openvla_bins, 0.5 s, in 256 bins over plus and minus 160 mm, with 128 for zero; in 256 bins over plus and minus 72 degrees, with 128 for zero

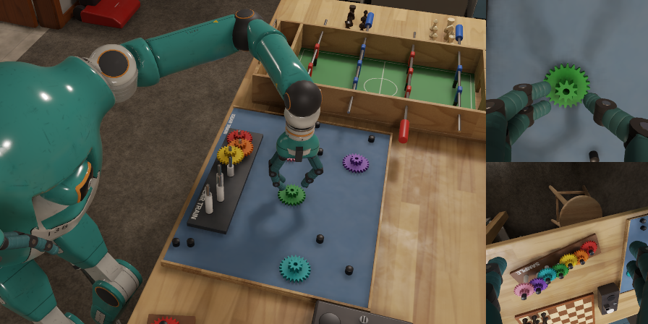R -333 187 814, 26 61 75, 37 -78 51, 126, tips 0 -75 146, 12 74 147, -12 74 147. L 114 44 1238, -2 72 70, 100 2 0, 34, tips 0 26 146, 12 -25 147, -12 -25 147. Base. Camera 952, 0 -72 -70

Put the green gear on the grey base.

128 128 128 128 128 128 255 128 128 128 128 128 128 128 128 128 128 136 136 128 128 128 68 128 128 128 128 128 128 128 128 128 128 128 128
